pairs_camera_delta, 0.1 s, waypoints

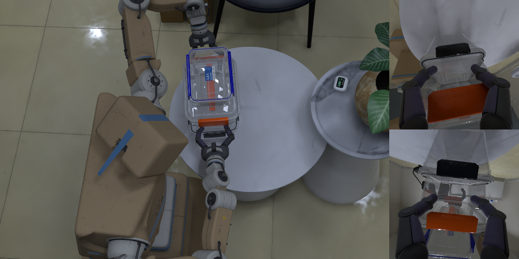R 67 -3 1956, 0 -71 70, -99 10 10, 67, tips 0 -42 146, 0 42 147. L 49 -223 2065, 20 84 51, 98 -14 -15, 68, tips 0 42 146, 0 -42 147. Camera 1945, -6 -42 -91

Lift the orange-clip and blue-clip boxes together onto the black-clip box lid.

R: position x=-1 y=-6 z=+1 rotation rx=+0.3 ry=+0.1 rz=+0.3 grip=-14 thumb thumb_x=+0 thumb_y=+0 thumb_z=+1 index index_x=+0 index_y=-4 index_z=+1 | L: position x=+0 y=+6 z=-1 rotation rx=-0.7 ry=+0.4 rz=+0.7 grip=-16 thumb thumb_x=+0 thumb_y=-2 thumb_z=+0 index index_x=+0 index_y=+2 index_z=+0
